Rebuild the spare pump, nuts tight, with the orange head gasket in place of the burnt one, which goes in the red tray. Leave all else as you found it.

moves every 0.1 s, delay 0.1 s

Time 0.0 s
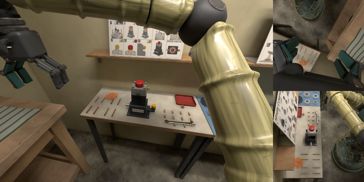C534 R427543321501600500400501502112e545503337

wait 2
R499500500500500501500
R498501501500501502500
R496501502501502503500
R495501503501503504500
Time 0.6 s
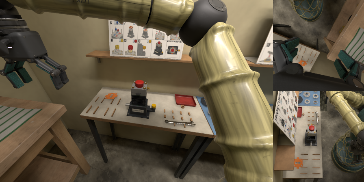C534 R426544322498600501400498504112e546503338

R493502504501504505500
R492503505500505506500e505499499
R491502506500505507500e507498499
R490501506501506509500e508499500
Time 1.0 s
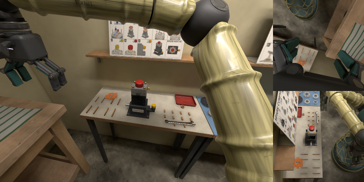C534 R423545324490599502401489511112e547503338

R488501507501507510500e509500501
R487501508501507511500e509501501
R485500509501507512500e510501501
R485499509500507513500e511501501
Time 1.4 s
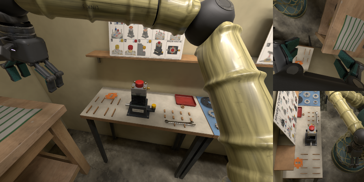C534 R417545327474597505406474521112e551503338

R485497510500508514500e513500501
R485496511500508515500e514501501
R484494511499508517500e514501501
R484493511498508518500e515502501
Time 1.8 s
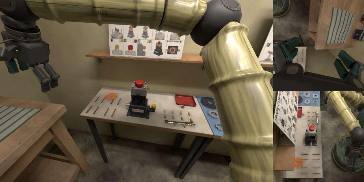C534 R410544332455589509417454532112e556503338

R485491510498507518500e515501501
R485488510497506519500e515502501
R486486509497506520500e517502501
R488484509497505520500e517502500
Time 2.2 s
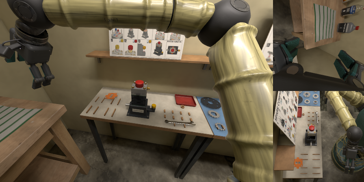C534 R404539336433574511436436542112e562503338

R490481509497504521500e518501499
R493479508497503521500e520501499
R497476509498501521500e521500497
R500473509501500521500
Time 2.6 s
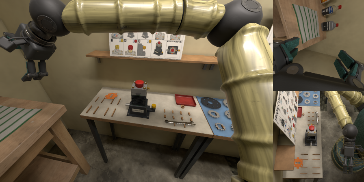C534 R400530340415551512459422547112e570503337

R504471509504499521500e523496493
R508471508507496520500e524493491
R511474505509494517500e522490488
R512477503510494514500e519487486
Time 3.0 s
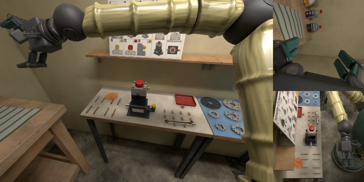C534 R403518343404524511482409538112e579500333

R512484499510493510500e515487485
R512489496510491506500e512486485
R512495495509490503500e510486484
R513501494508490501500e508484483
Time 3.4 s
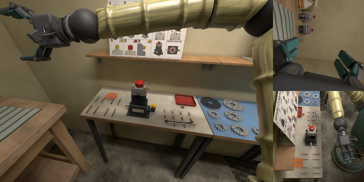C534 R409513342401513501488403522112e585494327

R514508493507489498500e506483482
R516511492507489495500e505482481
R519517493506489491500e505482480
R523521494505489489500e504483479
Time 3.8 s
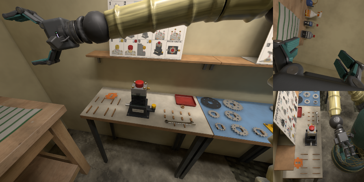C534 R416518339403520486479403510112e588487319

R526525496504490486500e504483479
R529528499504492484500e504483479
R532529502504493482500e503484479
R535530504504494481500e503485480
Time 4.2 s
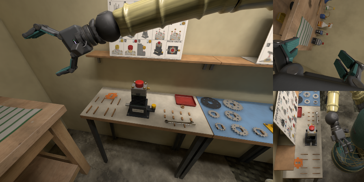C534 R429530338412541476458409500112e591481311

R538530507503496480500e503486480
R541529510503498479500e502486480
R544527512503500478500e502487480
R545524514503502478500e502488481
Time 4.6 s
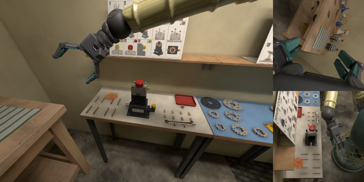C534 R447542342429566475433426495112e593476303

R546522515503503478500e501488482
R547519516503503478500e500489483
R546516517504504479500e500490484
R546513517504506480500e501491484
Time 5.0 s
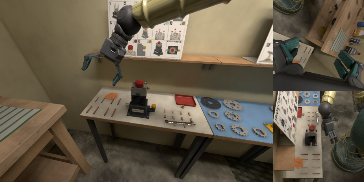C534 R468551349452586482413450496112e595473296

R545510516504507481500e500491485
R543507515504507482500e500492486
R540505514503507484500e500493487
R538503513503507485500e500494488
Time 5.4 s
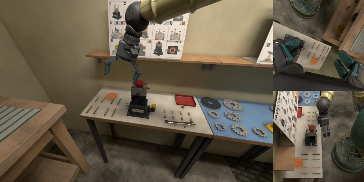C534 R488555356473596490404474504112e597470291

R535501512504506486500e500494489
R531500510504506488500e499495491
R527499508503505489500e499496492
R523498507503505491500e499496493
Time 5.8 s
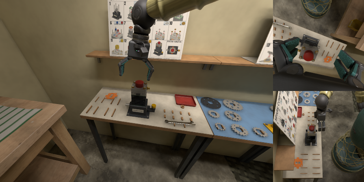C534 R502555360491599497401491512112e597468287

R518498506502504493500e499497494
R514498504502503494500e499498496
R510499504502502495500
R506499502
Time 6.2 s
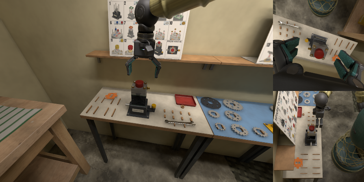C534 R509554362499600500401499517112e598468285

R502500501500501499500
R501500500
hold
hold
hold
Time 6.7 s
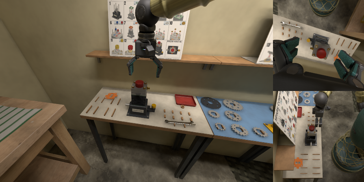C534 R510554362500600500402500518112e597467284

R499508500500500500476
R498517500500500500460
R499521500500500500460
R499518500500500500473e501503507
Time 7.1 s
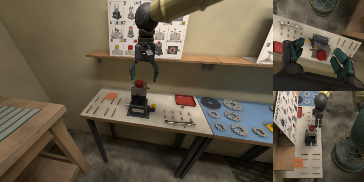C534 R510560362500600500402500518070e596468286

R499511499
hold
hold
R500499500
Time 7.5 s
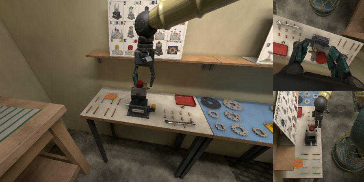C534 R510563362500600500402500518065e597468287

hold
hold
hold
R502506500501500500468
R503513500501500500460
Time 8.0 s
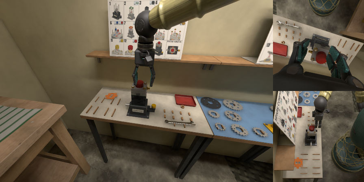C534 R510563362500600500402500518065e597468287

R503517499500500500460
R502518499500500500471
R501515500
R500512500e501504506
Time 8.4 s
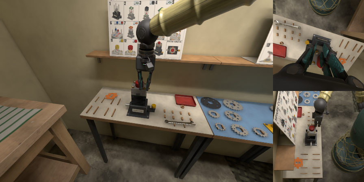C534 R511571362500600500402500518020e596469289

hold
R500502500500500500480
hold
R500500499
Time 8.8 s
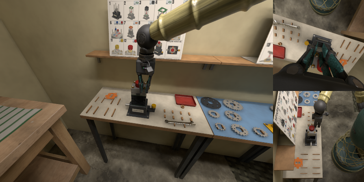C534 R511573362500600501402500517012e597470290

hold
R501500499500496500500
R504500499500479499500
R508500500500461499500e528521516
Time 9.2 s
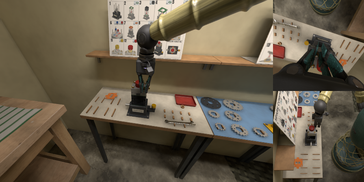C534 R512573362500600501401500511012e600472291

R509500501500452500500e534528521
R510500503499451500500e532529521
R509500504500452499500e527528520
R508500506501452499500e524528519
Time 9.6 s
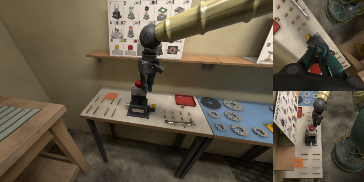C534 R515573363499600500417499445012e613484300

R508500507501451499500e520527519
R507500508500451499500e517526518
R505500509501451499500e513525518
R504500509501455499500e510523516
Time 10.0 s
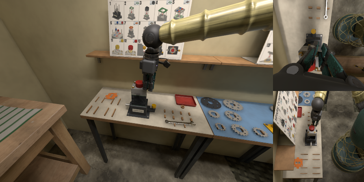C534 R517573366499600500476499403012e621495308

R503500506501472499500e505514510
R503500503501494499510
R503500498501520499506
R500500493500540500500e491479485
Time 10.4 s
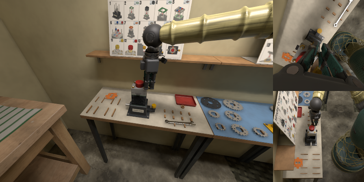C534 R517573368500600500504500400021e622497309

R496499490500549500500e487475482
R495499491500551500500e483473481
R494499492499551500500e479472481
R492499494499551500500e476472482
